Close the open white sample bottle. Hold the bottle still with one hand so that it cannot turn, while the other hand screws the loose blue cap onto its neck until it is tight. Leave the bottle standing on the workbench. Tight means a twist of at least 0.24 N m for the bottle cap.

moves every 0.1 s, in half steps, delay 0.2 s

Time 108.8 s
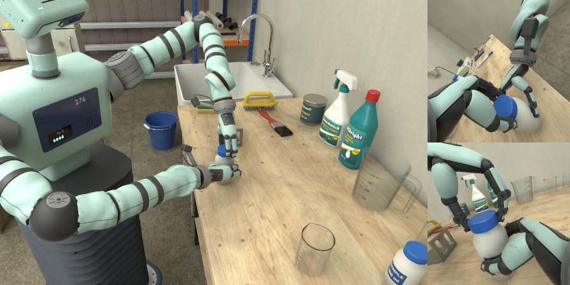C532 R512641432513546588599500485050t514509604i518571605m504572605e429606350 L513625431501600500469500595039t514492605i518440605m503441605e492560522

L500498500500498502500t499476496i500516496m500508498
L500498500500496502500t499492499i500506499m500503499
L500498500502490500500t500501500i500499500m500499500
L498498502502478500500t500501500i499499500
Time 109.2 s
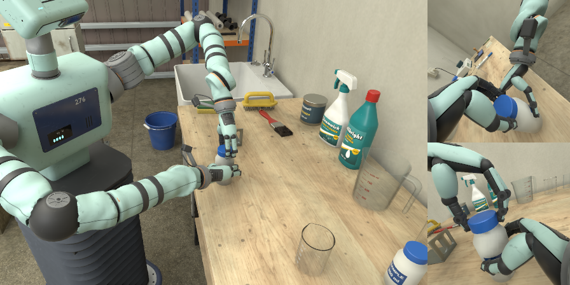C532 R512641432513546588599500485050t514509604i518571605m504572605e429606350 L513625431500600500468500595040t514492605i518439606m503440605e492560522

L498498502500452500500t500501500i499498500m500498500
L500498502500424500500t500502500i499498500m500498500e509488476
L502498502500412500500t500505500i500493500m500493500
L500496500500410498500t499503500i500490500m500490500
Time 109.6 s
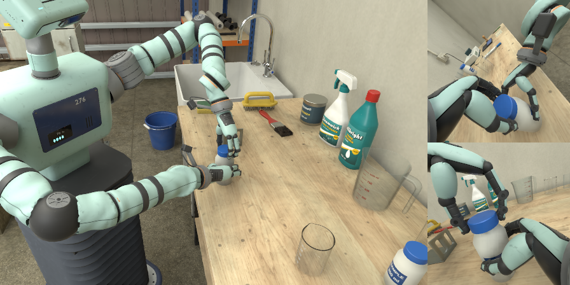C532 R512641432513546588599500486050t514509604i518571605m505572605e429606350 L513626432500600501437499578045t514495605i518436606m503438606e492558520

L500496500500410498500t499499500i500493500m500492500
L500496502500408498500t499496500i500498500
L498496502500410500500t499496500e518474415
L496496502500410500500t500496500
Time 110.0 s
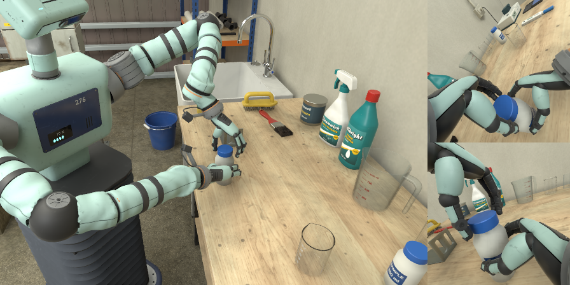C532 R512641432513546588599500486050t514509604i518571605m505572605e429606350 L514626433500600500402500520055t513496605i518428606m503429606e497555507

L496496504502408500500
L496498502502410500500t501496500
L496498502502410500500t502495500
L494498502502416500500t503495500
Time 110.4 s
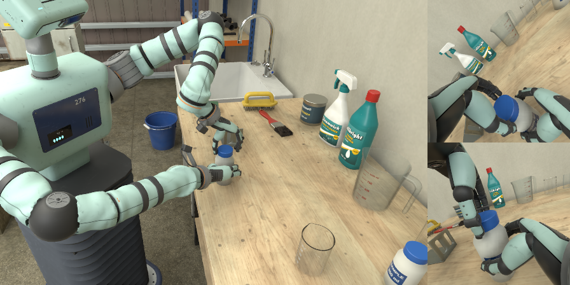C532 R512641432513546588599500486050t514509604i518571605m505572605e429606350 L514625433500600499411500454054t510495604i518429606m503428606e499552490

L494498500502448500500t504494500
R494502502
L498498500500496502500t504494500
Lt504494500
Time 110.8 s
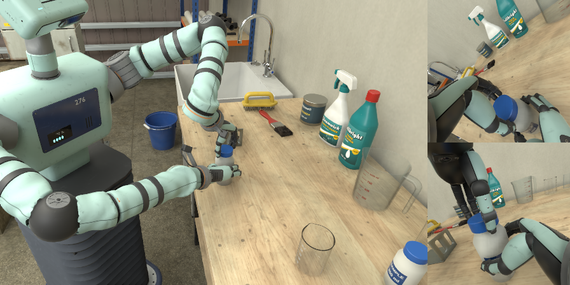C532 R512641432513546588599500486050t514509604i518571605m505573605e429606350 L513625434501600501436501423053t511494604i518429606m503428606e500552483

Lt503497500i500501499m500503499
L500498498t502499500i500503499m500505499
L502498498500502500500t501499500i500504500m500505500
L500498498500504500500i500505500m500505500
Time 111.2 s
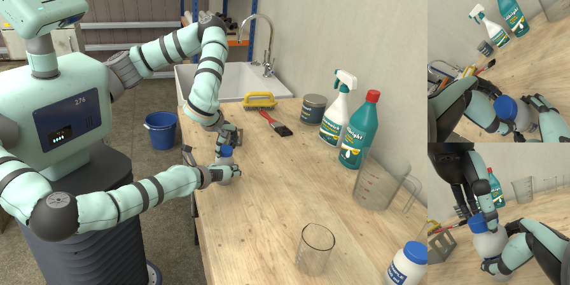C532 R512641432513546588599500486050t514509604i518571605m505572605e429606350 L513625434501600500437501422051t511494604i518430605m503431605e500553483

L498498500500506502500i500505500m500505500
L498498500500510502500i500505500m500505500
L500498500500522500500i500505500m500505500
L500498498500550500500i500505500m500505500
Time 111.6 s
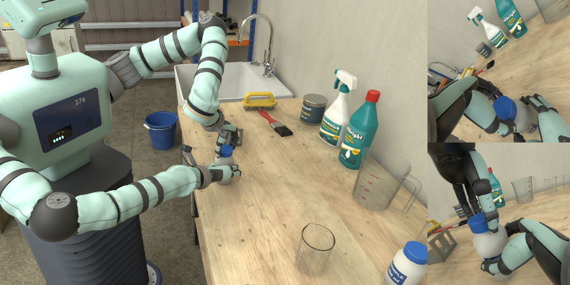C532 R512641432513546588599500486050t514509604i518571605m505572605e429606350 L513626433500600500433500426046t511495604i517436605m503437605e500552483

L500498498500578502500i500505500m500505500
L498498498500590502500i500504500m501500500
L498498498500592500500t500486500i500505499m501502499
L498498498500592500500t500474497i500511497m501506498
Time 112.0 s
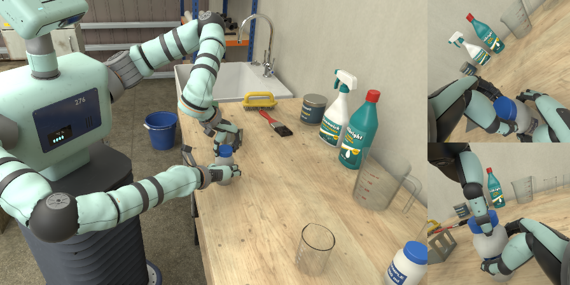C532 R512641432513546588599500485050t514509604i518571605m505572605e429607350 L514626433500600500405500468043t514496604i518440605m503440605e499551493

L496498498500592500500t500466493i499517494m500510496
L496498498500592500500
L498498498500590500500t499467493i499519494m500511497
L498498498500578500500t499468493
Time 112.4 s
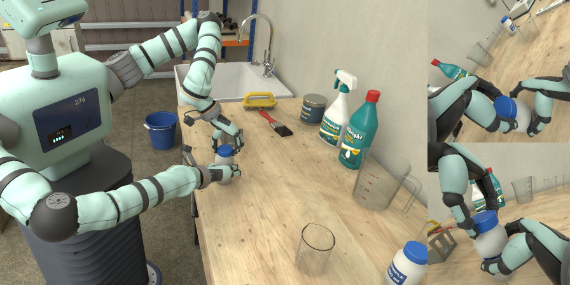C532 R512641432513546588599500485050t514509604i518571605m505572605e429607350 L513626432500600501407500537039t515492604i517440605m503440605e496555511

L498498498498564502500
L498498498498552502500
L500498500500542500500
L500498500500524500500
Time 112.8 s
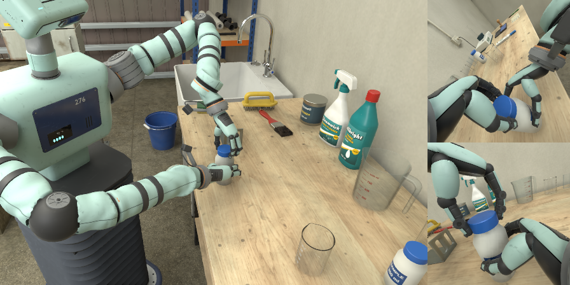C532 R512641432513546588599500485050t514509604i518571605m505572605e429607350 L513626432500600500437500577039t515492605i518440605m503440605e492558520

hold
hold
Lt498475496i500515496m501509497
L500498500500498500500t499492499i500505499m500503499
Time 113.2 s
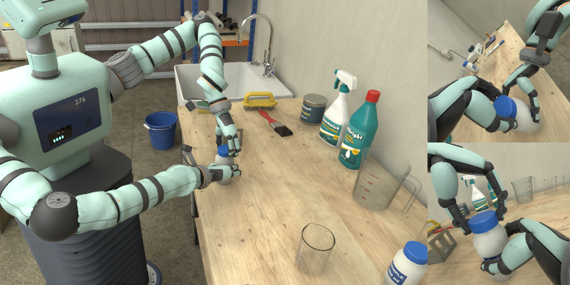C532 R512641432513546588599500485050t514509604i518571605m505572605e429606350 L513626431501600500446500584039t515492605i518440605m503440605e492559521

L500498502500490502500t500501500i500499500m500499500
L500498502500478502500t500501500i499499500
L500498502500444500500t500501500i499498500m500498500
L500498502502410500500t500502500i499498500m500497500
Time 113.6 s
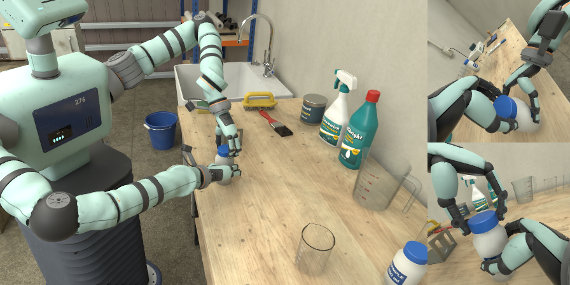C532 R512641432513546588599500485050t514509604i518571605m505572605e429606350 L513626432500600500439500579043t515495604i518438605m503439606e492559521

L500496502500396500500t500504500i500493500m500493500e526476423
L500496502500394498500t499503500i500490500m500491500
L500496502502394498500t498500500i500493500m501493500
L496498504502392498500t498496500
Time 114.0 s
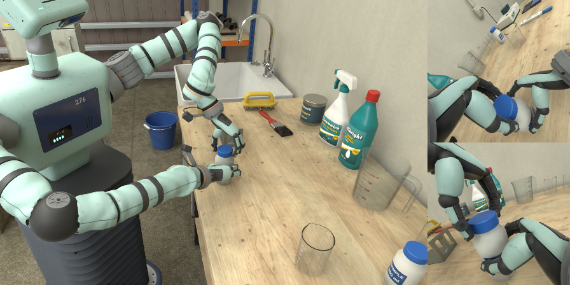C532 R512641432513546588599500486050t514509604i518571605m505572605e429606350 L514626433500600500402500519053t515498604i518432605m503433606e497555507

L494498504502392498500t499495500
L494496502502392500500
L494496502500392500500t500496500
L494498502500400500500t501496500
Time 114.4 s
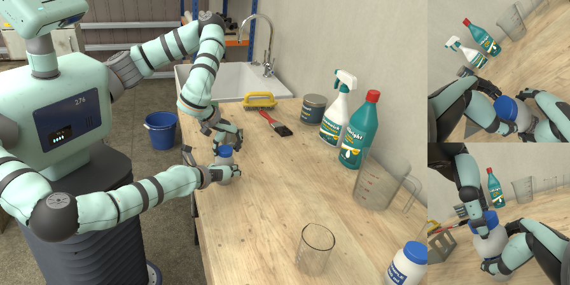C532 R512641432513546588599500485050t514509604i518571605m505572605e429606350 L514626433500600500419500441054t512496604i517429605m504429606e500553487

L496498500502438500500t501495500
Lt502495500
hold
hold
